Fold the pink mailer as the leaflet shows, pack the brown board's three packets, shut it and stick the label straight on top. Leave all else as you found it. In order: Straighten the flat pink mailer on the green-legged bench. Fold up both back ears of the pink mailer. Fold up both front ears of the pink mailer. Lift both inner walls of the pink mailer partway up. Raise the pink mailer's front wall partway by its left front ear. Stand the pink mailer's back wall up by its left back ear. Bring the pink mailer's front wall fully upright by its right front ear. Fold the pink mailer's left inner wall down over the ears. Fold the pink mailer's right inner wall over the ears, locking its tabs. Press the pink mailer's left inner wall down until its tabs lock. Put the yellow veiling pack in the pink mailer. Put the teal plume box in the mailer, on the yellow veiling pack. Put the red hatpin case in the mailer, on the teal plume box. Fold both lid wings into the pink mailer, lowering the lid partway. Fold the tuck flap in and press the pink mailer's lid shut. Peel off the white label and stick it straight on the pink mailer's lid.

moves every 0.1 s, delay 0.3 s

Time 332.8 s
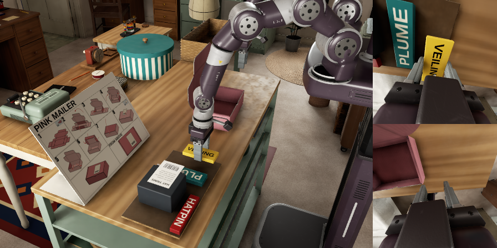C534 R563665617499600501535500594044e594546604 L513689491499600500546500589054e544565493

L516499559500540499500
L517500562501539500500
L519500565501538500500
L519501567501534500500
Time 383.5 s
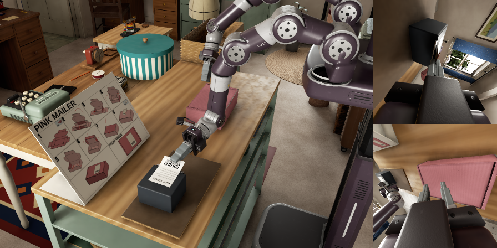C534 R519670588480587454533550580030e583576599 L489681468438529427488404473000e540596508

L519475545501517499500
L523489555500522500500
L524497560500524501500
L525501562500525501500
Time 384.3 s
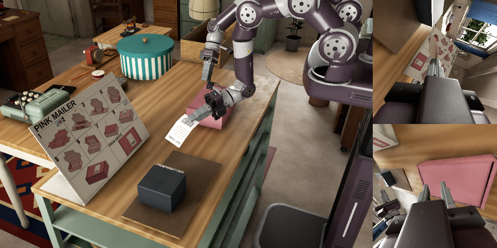C534 R519670588480587454533550580030e583576599 L504665506412533466473406479000e554576527

L528502562500526500500
L529502563500526500500
L530502563500526500500
L531501563501527500500
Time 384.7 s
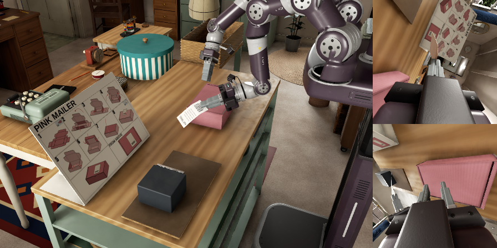C534 R519670588480587454533550580030e583576599 L514665529406533495467406489000e562577536

Re499502500 L531501562501526500500e513504520
L532501562500526500500
L531502559500525500500
L524501544500520500500
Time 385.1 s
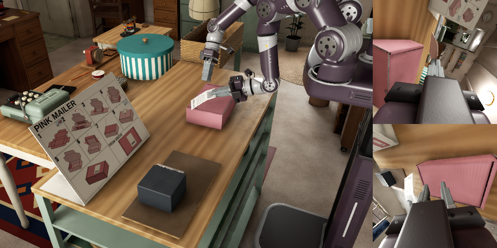C534 R520670588480587454533550580030e583576599 L527666559412533534466406503000e574579547

L515499526501513500500
L508499514501507500500
L503499505500503500500
L501499501
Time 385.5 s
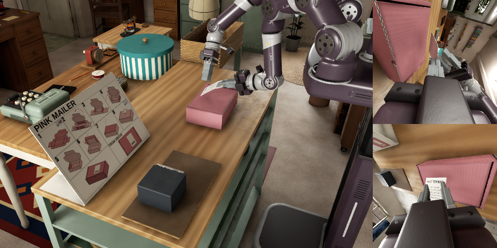C534 R520670588480587454533550580030e583576599 L537667577423533555468406512000e578579551

hold
hold
hold
hold
hold
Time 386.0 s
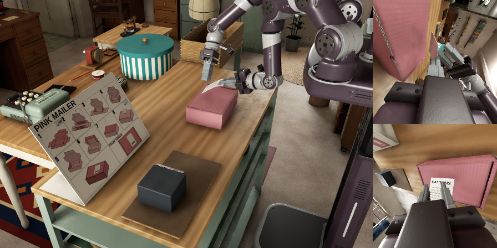C534 R519670588480587454533550580030e583576599 L538667579426533558468406513000e578579552

L501500499
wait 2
L501499499
hold
L500500499
L496509500
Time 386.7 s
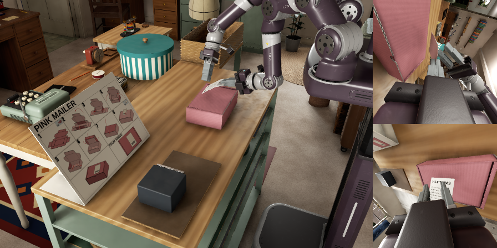C534 R520670588480587454533550580030e583576599 L538668579426533558468406513000e578579552

L493519501500501500500
L498523499
R500502499 L505523497
R501512500 L508521496
R502524500499500500500 L508518496
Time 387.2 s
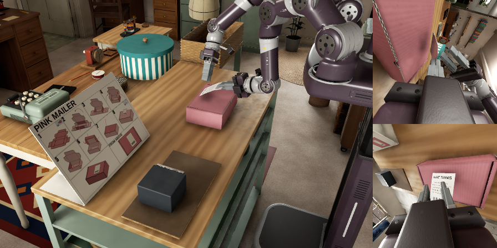C534 R520670588480587454533550580030e583576599 L536673579426533559468406513000e576584551

R502530500 L506516497
R500530500 L504515498
R500524500500500500500 L502509499
R501517499
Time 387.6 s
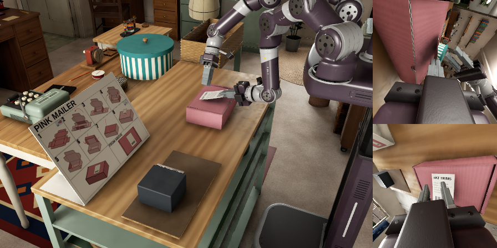C534 R520679588481586454533550580030e582584599 L539683578426533559468406513000e577595552

R502507499
hold
R501503499
hold
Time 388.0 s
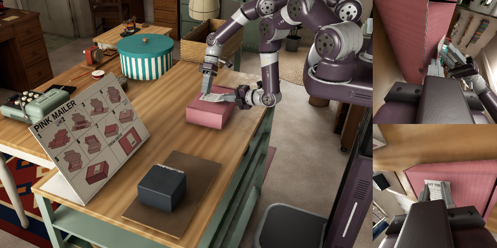C534 R519686588481586453533550580029e581590600 L539685578426533559469406513000e578597552

L501499499500500500514
L501497499
L503496498
L511497495
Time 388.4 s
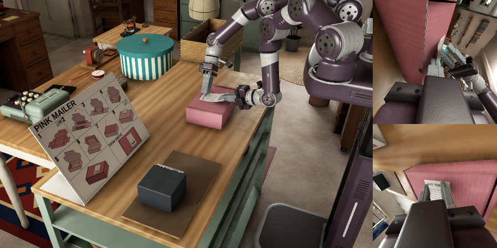C534 R519686588481586454533550580029e581591600 L539685578426533559469406514000e578598552

L518496489500500498500
L517489471497500491500
R501503498502500499500 L511482452493500483500
R501506498509500496500 L499479442491499479500
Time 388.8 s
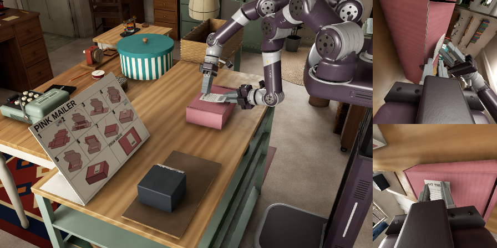C534 R519686588481586454533550580029e581591600 L542684576426534559468406514014e579597552

R501508497517500492500 L490480439491499479500
R500509497521500491500 L485481439491500480500
R500509496521500491500 L485481443492501482500
R501509497521500491500 L490485455494501486500
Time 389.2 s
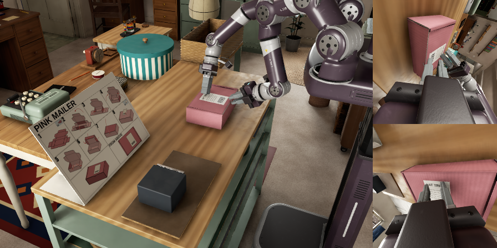C534 R519686588486593465536538586029e579589596 L544676554439559553443421523014e564575537

R502507497520499492500 L494490471496500491500
R504501497512499495500 L497495487
R509494496 L500498496499500498500
R521491492500500500500
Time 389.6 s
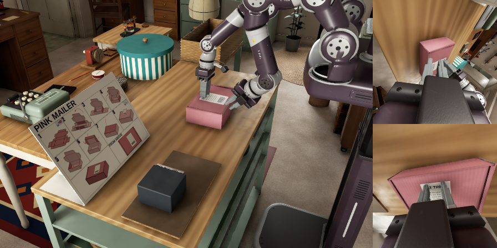C534 R519688588497600493539508592030e576588588 L540670536453574548429436529014e553561516

R530495488 L501498501
R524504490
R511510496
R503508499
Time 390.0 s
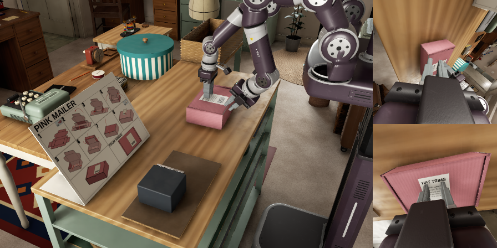C534 R526687584500600500538500592030e577581582 L539670534455576547427438530014e553557511

R501502500
R503497499
R508492497e507493499
R520491492
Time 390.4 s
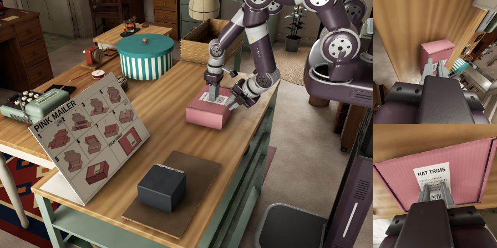C534 R529689583500600500538500592030e578582581 L539669534455576547427438530014e553557511

R530495488
R524503491
R511510496
R503509499
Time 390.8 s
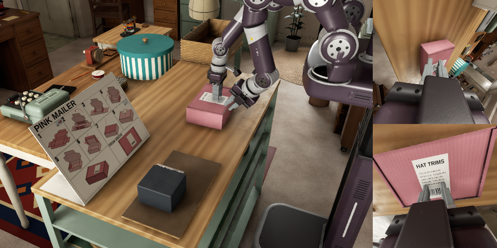C534 R534687581500600500538500592030e580578580 L539670534455576547427438530014e553557511

R499499501
R495477503
R489452506
R479442509
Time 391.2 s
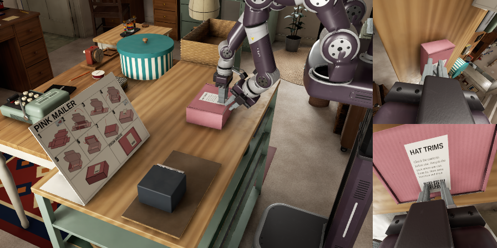C534 R539689579500600500538500592030e582577579 L539669534455576547427438530014e553557511

R473447512
R476462512
R484476508
R492488504
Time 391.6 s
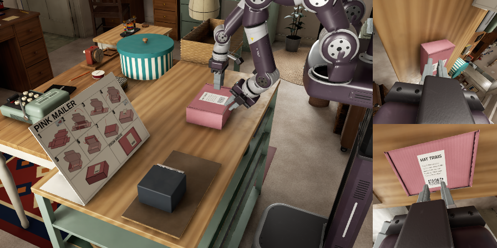C534 R530669582500600500538500592030e583565581 L540669534455576547427438530014e553557511

R498495502
hold
hold
hold
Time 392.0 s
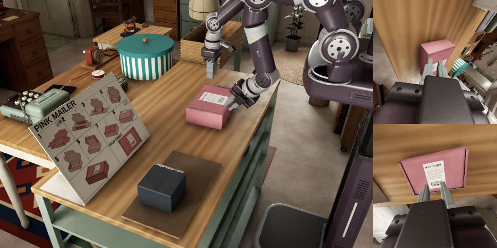C534 R525662585500600500538500592030e582564582 L539670534455576547427438530014e553557511

hold
R501499500
hold
L502499501
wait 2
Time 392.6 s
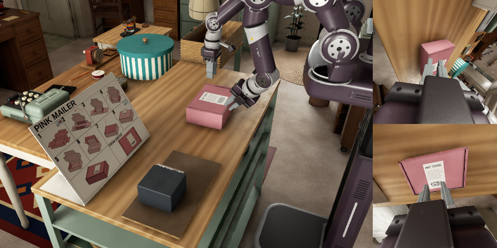C534 R525662585500600500538500592030e582564582 L539670534455576547427438530014e553557511

hold
hold
hold
hold
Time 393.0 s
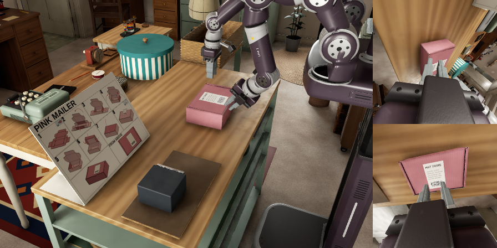C534 R525662585500600500538500592030e582564582 L539670534455576547427438530014e553557511

hold
hold
hold
hold
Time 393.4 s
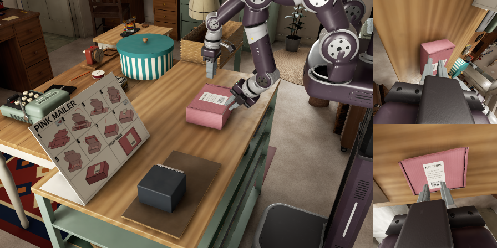C534 R525662585500600500538500592030e582564582 L539670534455576547427438530014e553557511

hold
hold
hold
hold
